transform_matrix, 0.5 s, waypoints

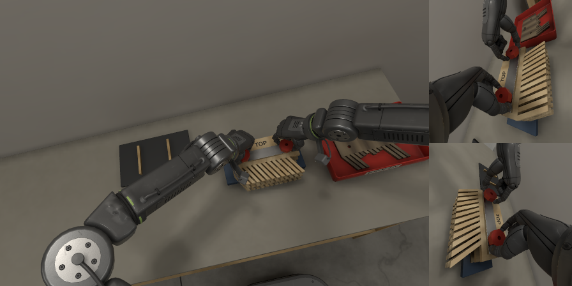R 556 -63 119, 0 -2 -100, 62 79 -2, 19, tips 14 18 104, 13 61 105, 6 37 54, -8 34 48, -18 34 44. L 555 56 119, -1 1 -100, -66 75 2, 19, tips 13 -17 105, 12 -61 105, 5 -37 55, -8 -34 50, -17 -33 45. Base. Camera 268 114 814, 44 2 -90, -19 -97 -11
right matrix: -0.786 0.619 -0.004 0.556 0.619 0.786 -0.017 -0.063 -0.008 -0.016 -1.000 0.119; gripper: 0.019; thumb: 0.014 0.018 0.104; index: 0.013 0.061 0.105; middle: 0.006 0.037 0.054; ring: -0.008 0.034 0.048; little: -0.018 0.034 0.044
left matrix: -0.751 -0.660 -0.010 0.555 -0.660 0.751 0.013 0.056 -0.001 0.016 -1.000 0.119; gripper: 0.019; thumb: 0.013 -0.017 0.105; index: 0.012 -0.061 0.105; middle: 0.005 -0.037 0.055; ring: -0.008 -0.034 0.050; little: -0.017 -0.033 0.045
base: 0.000 0.000 0.000

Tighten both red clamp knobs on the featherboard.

right matrix: 0.141 0.990 -0.006 0.556 0.990 -0.141 0.001 -0.063 0.000 -0.006 -1.000 0.119; gripper: 0.003; thumb: 0.014 0.036 0.100; index: 0.015 0.041 0.099; middle: 0.006 0.038 0.054; ring: -0.009 0.036 0.048
left matrix: -0.947 0.322 -0.003 0.556 0.322 0.947 0.001 0.056 0.003 0.000 -1.000 0.118; gripper: 0.004; thumb: 0.012 -0.029 0.102; index: 0.015 -0.048 0.102; ring: -0.008 -0.035 0.050; little: -0.017 -0.034 0.045
